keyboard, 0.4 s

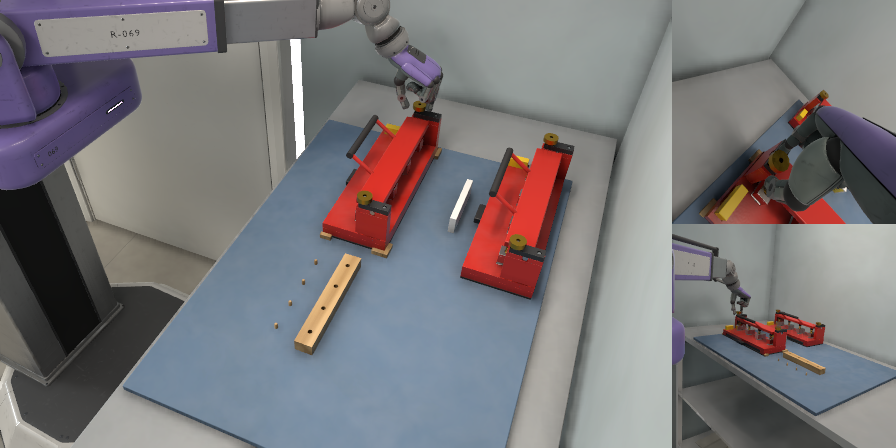R 166 690 1063, -1 100 0, 98 1 -20, 13, tips 15 23 122, 16 70 123, 7 32 70, -8 28 64, -17 31 57. Base. Camera 820, 0 69 72, 100 0 0

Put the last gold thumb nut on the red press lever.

> d1 q47 x1 middle 0 0 1 ring 0 0 1 little -1 0 1
